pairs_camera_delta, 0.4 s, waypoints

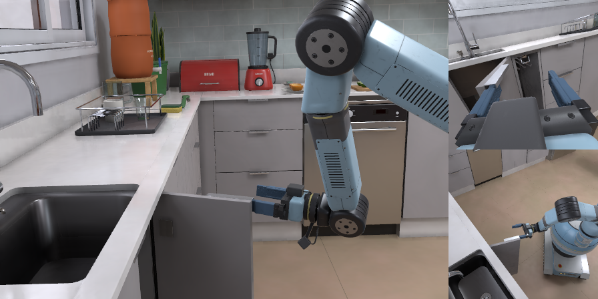R 76 117 1178, -94 -13 33, 35 -23 91, 94. Camera 1269, -3 -97 -23

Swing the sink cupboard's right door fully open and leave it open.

position x=-4 y=-19 z=+74 rotation rx=-0.4 ry=-17.1 rz=-4.0
